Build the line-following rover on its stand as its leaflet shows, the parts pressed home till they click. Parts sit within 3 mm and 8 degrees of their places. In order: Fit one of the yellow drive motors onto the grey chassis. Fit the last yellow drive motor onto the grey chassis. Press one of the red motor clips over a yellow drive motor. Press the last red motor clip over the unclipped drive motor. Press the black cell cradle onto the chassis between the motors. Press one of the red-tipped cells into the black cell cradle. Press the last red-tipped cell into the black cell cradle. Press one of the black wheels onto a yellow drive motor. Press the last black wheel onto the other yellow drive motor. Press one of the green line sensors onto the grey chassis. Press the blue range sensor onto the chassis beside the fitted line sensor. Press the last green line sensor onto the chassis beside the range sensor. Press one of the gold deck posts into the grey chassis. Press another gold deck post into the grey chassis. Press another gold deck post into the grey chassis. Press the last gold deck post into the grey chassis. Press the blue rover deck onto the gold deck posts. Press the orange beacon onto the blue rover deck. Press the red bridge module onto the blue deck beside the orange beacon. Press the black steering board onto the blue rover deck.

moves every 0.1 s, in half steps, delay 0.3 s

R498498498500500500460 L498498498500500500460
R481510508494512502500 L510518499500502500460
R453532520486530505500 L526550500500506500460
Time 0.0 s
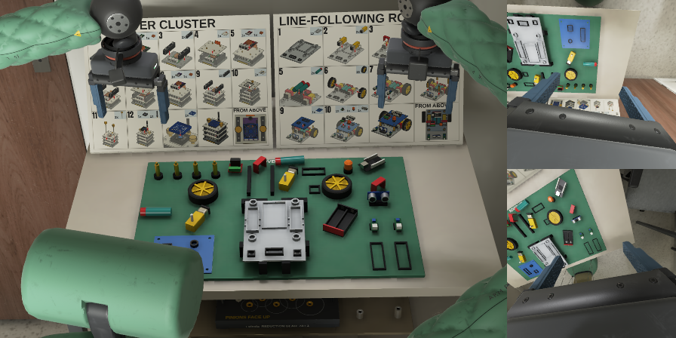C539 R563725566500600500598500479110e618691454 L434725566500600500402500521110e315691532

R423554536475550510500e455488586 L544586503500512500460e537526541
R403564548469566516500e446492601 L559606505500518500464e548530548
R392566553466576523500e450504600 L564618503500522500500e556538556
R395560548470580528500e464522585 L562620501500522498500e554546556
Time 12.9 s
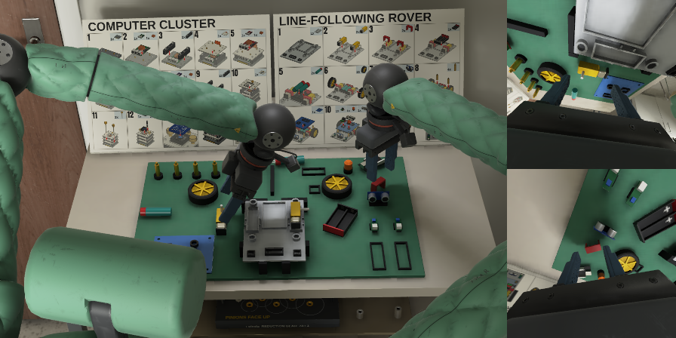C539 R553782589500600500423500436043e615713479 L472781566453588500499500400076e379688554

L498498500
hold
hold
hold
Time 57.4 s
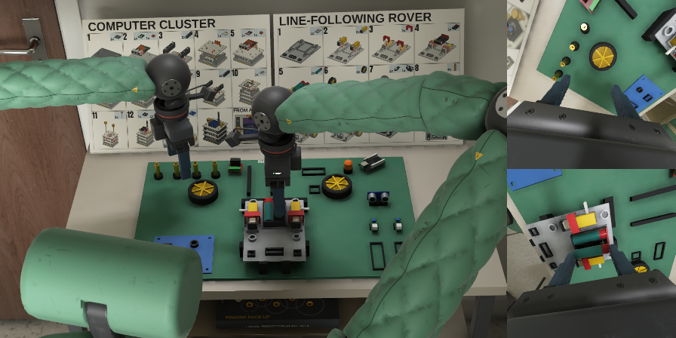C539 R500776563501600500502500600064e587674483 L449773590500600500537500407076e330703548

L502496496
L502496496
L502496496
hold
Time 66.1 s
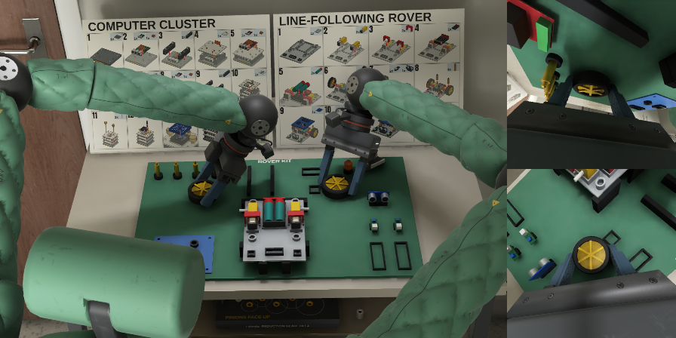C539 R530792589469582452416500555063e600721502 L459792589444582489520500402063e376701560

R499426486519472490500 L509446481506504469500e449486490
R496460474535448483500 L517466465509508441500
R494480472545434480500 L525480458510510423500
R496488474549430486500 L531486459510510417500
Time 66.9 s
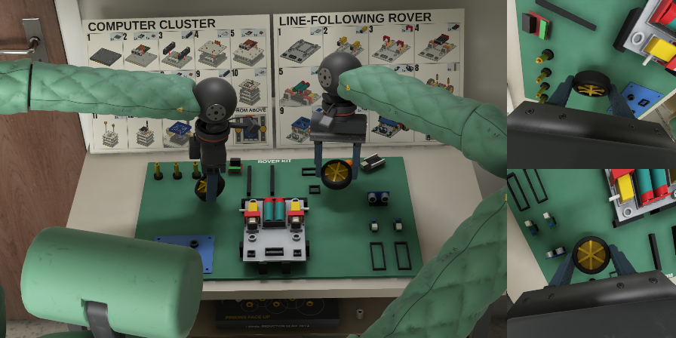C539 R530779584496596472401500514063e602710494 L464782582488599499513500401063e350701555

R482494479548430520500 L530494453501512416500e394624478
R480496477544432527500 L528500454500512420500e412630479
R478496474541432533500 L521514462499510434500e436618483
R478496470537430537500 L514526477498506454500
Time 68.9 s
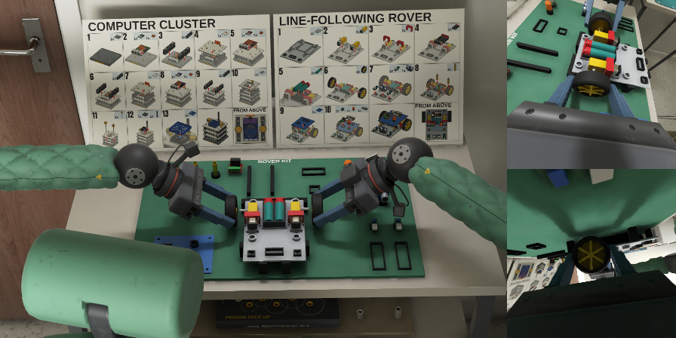C539 R518784565418557503497501400063e632754458 L477785566582557498498500400063e308742545

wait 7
R496496498498498498500 L500496498
R494494498 L504496498500502502500
R488494499 L508496497
R486496499 L512498497
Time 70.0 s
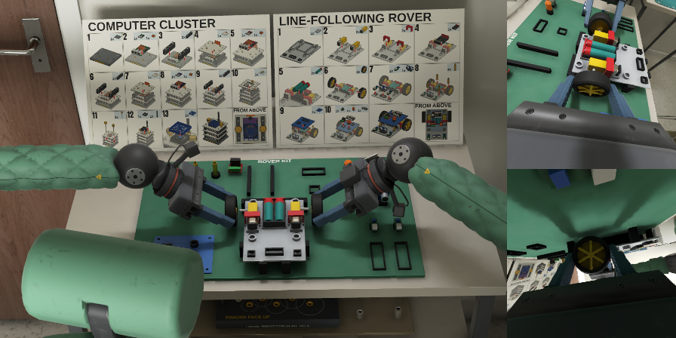C539 R518785565418558502497500400063e632754458 L477785566582557498498500400063e307742545

L508496497
R494496498
hold
hold
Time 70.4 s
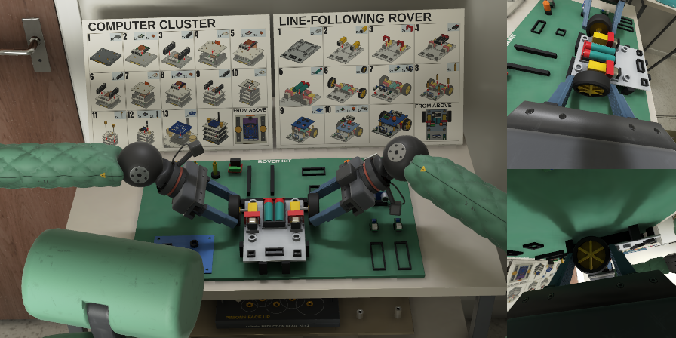C539 R516784565419558501498499400063e632753459 L479784566581558498497500400063e309741546

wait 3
R500496496 L500496496
hold
R498496498
hold
hold
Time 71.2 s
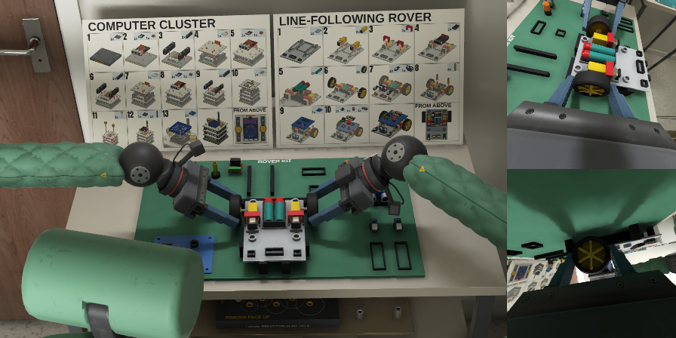C539 R515784565419558501498500400063e632753460 L479784565581558498497500400063e310741547

hold
R490496499 L508498497
R480496498 L516498497
R476498498 L522498496
R470498498500498500500e488496529 L526498496
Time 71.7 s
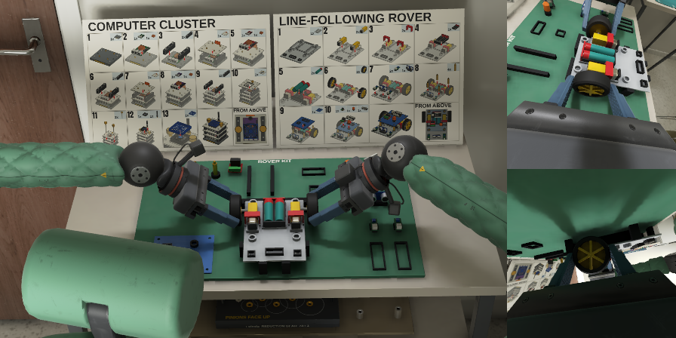C539 R515784565419558501498500400063e632753460 L479784565581558498497500400063e310741547

L526498496
R470498498
hold
L524498494
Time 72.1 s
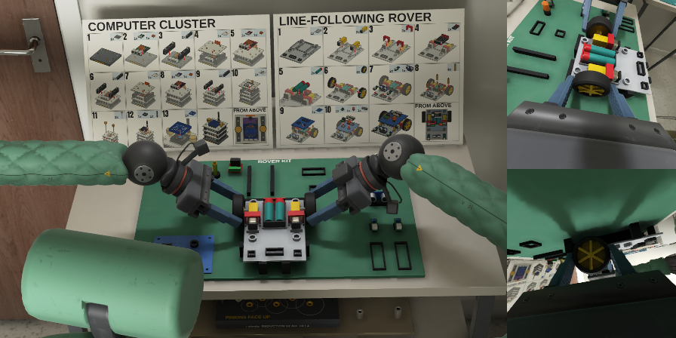C539 R514784565420560501498499400063e631752461 L480784566580560498498500400063e312740548

L522498494
R484498497 L512498495
R494500496500500506510 L500498496500500494510
R496500496 L498500496
L500498496
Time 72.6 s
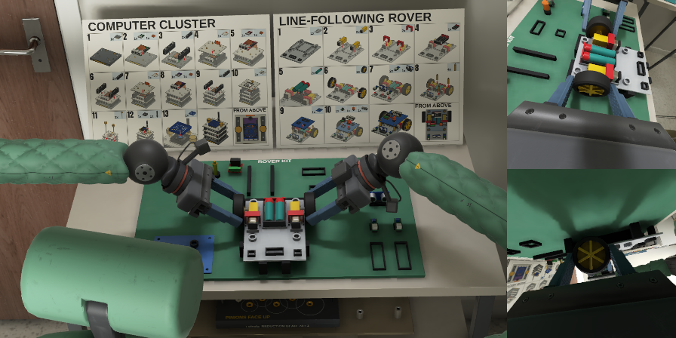C539 R514784565420560501499499400063e631751461 L480784566580560498498500400063e312739548

hold
R498492498 L498490498
R500470498 L496458498
R504448498500504496500 L502424498500502502500
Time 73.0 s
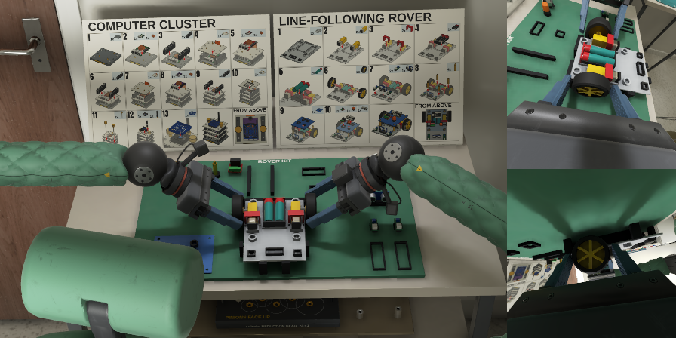C539 R514784565419558501498499400073e631752461 L481784565581558498498500400073e312740548

R532454498496530480500 L524414498504512522500e558444526
R564476499493558466500e516440445 L550428498505524544460
R582490498489572459500e513432441 L574464500510532555460e654442568
R578496496485570459460e505438463 L580510502512532555460e670470567
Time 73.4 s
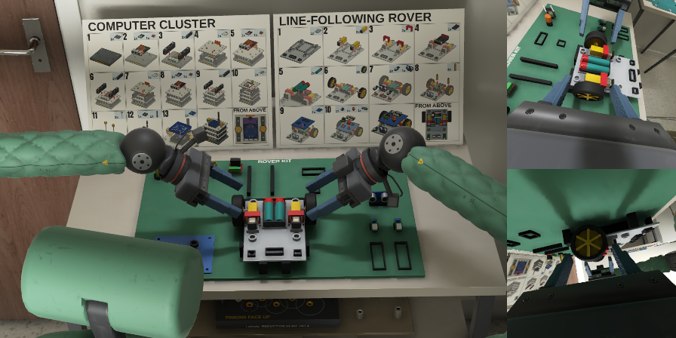C539 R515778565420560503496499400073e631751460 L481775565580560497496500400073e311738547

R572500496477572462460e497446486 L554550504509522541460
R570500495471576462460e490444505 L518564503506510522466
R567498489465578465462 L496554500502504506500
R567498485463578469500 L492530499
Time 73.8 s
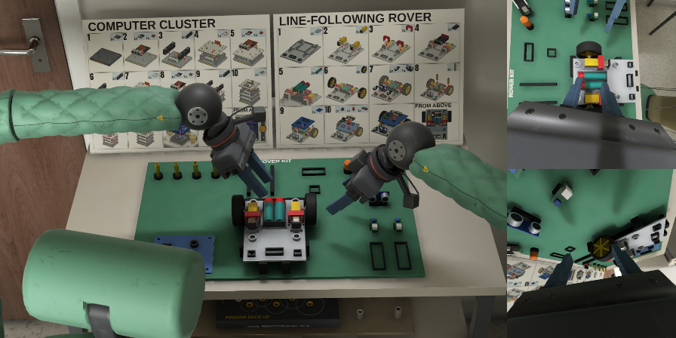C539 R529776565445579528454499411073e634738448 L494770566554583488477501403034e338725559

R573504480458578475500 L498512498500500500500
R575508478455578483500e481466538
R565516479459568489500
R549524482465554495500
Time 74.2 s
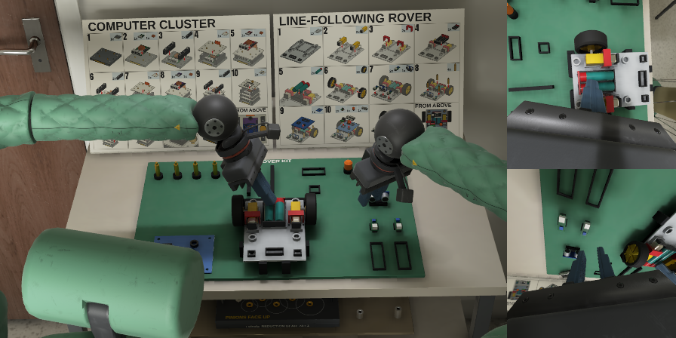C539 R546777563487596526410499456022e632727449 L496780567546588487472501404000e345726562

R527522488478534498500
R510506495
hold
hold
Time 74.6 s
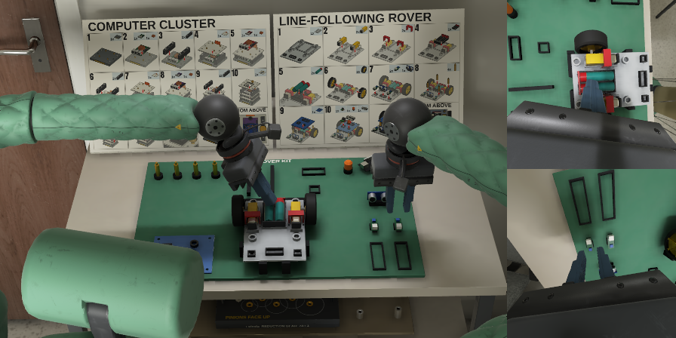C539 R559781559499600502400499500022e630723453 L496780567545588487472500404000e346726562

hold
hold
hold
hold
hold
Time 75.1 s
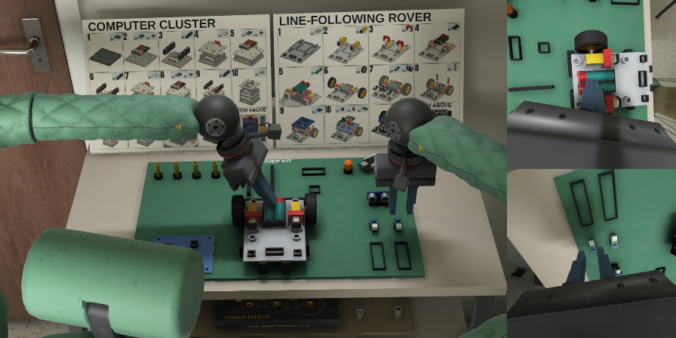C539 R560782559500600500400500502022e630723454 L496780567545588487472500404000e346726562

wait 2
R496512500
R494528500498500498500
R496538500
R496536500e497512516
R498526498e497506512
R498510498
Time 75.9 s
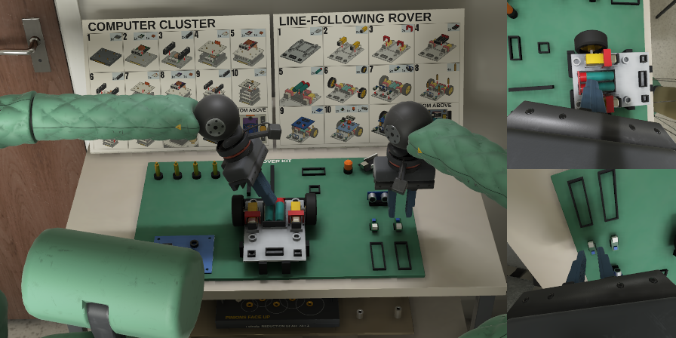C539 R559785559500600500400500502022e630724455 L496780567545588487472500404000e346726562

hold
hold
R498498498500500500478
hold
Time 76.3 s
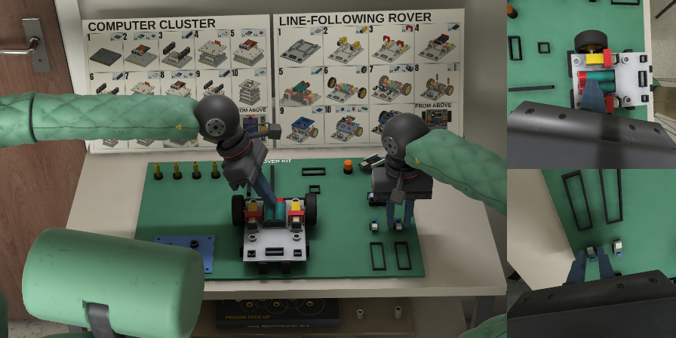C539 R559791559500600499400500502022e630725455 L496780567545588487472500404000e346726562

hold
R498496500
hold
hold
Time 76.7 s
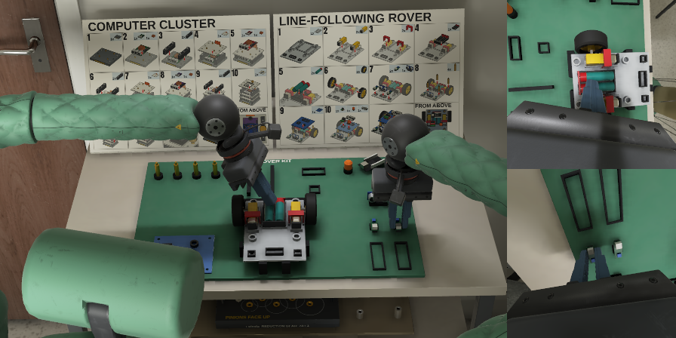C539 R559791559500600499400500502013e630725455 L496780567545588487472500404000e346726562

hold
hold
R498470498
R492444495
R456436479
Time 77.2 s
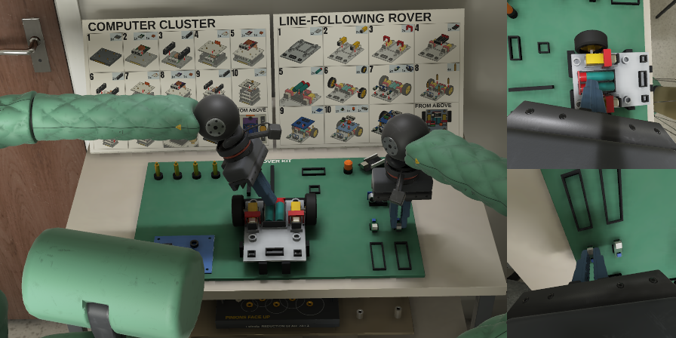C539 R559791559500600499400500502009e630725456 L496780567545588487472500404000e346726562

R419448462e484472523
R394462454e480468532
R386470449e477468538
R386480449e473474546
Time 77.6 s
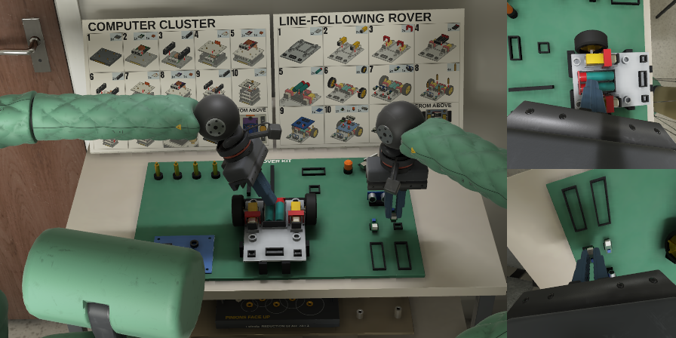C539 R554782557500600500400500502009e629722455 L496780567545588487472500404000e346726562

R382484447e470470550
R380492447e464472559
R386498449e463474561
R409514459e468486555
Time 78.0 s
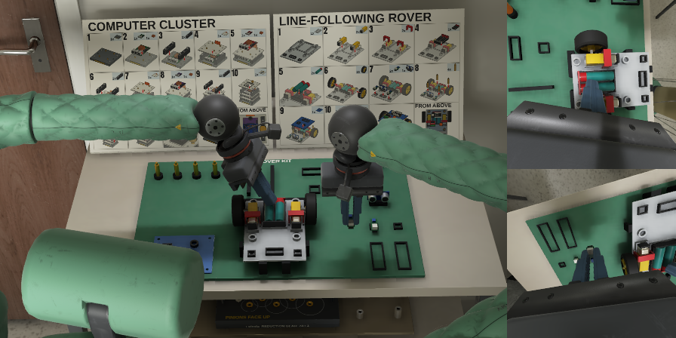C539 R531776546501600500400501502009e625715461 L496780567545588487472500404000e346726562

R438526471e477498544
R467522483e486506529
Re495506512
R498500498500500502500
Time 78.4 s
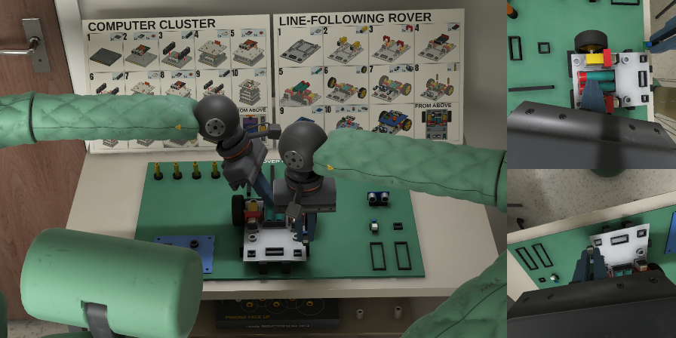C539 R510778536501600500400501502009e618709471 L496780567545588487472500404000e346726562

hold
hold
hold
hold
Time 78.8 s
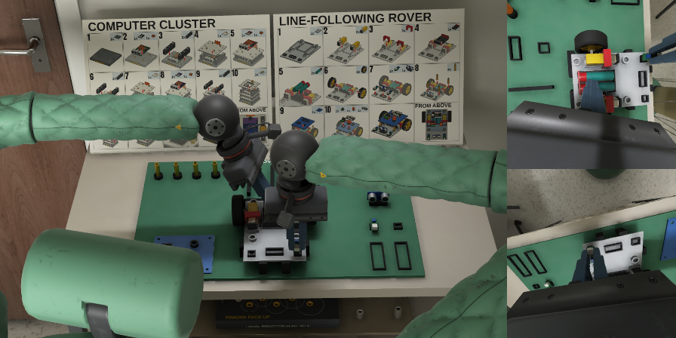C539 R507780535500600499400500502009e616709474 L496780567545588487472500404000e346726562

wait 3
R500500498
R502504498
R502510498
R500512500
R498512500
R498508500
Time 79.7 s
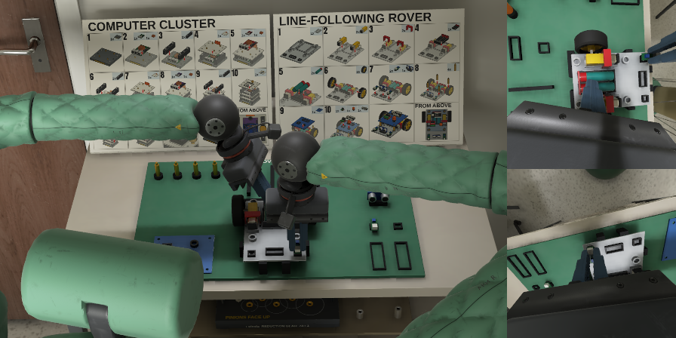C539 R508781535500600499400500502009e616710474 L496780567545588487472500404000e346726562

hold
R498500498
hold
hold
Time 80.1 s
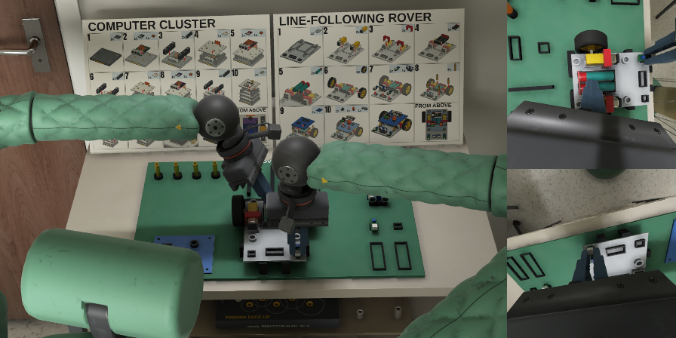C539 R508784535500600499400500502009e617711475 L496780567545588487472500404000e346726562

R498508498
R498514498
R498522498
R498526498
R500526498
hold
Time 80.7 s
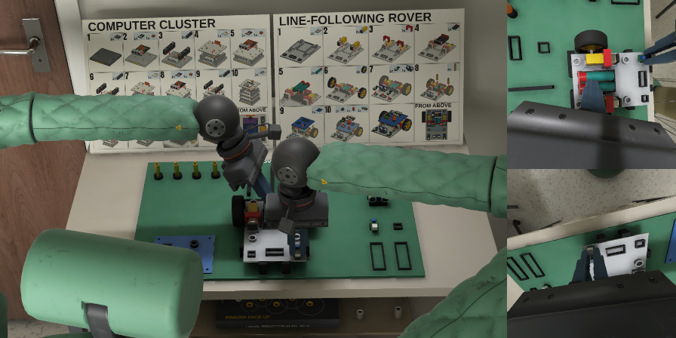C539 R508784535500600500400500502009e617711475 L496780567545588487472500404000e346726562

hold
hold
R500508498
R498496498500500498510
R498494498500500498509e494494506
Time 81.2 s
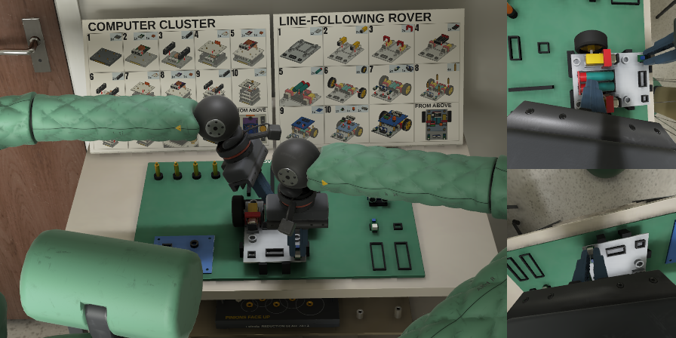C539 R508784535500600500400500502009e617712475 L496780567545588487472500404000e346726562

hold
hold
R500492498
R500470498
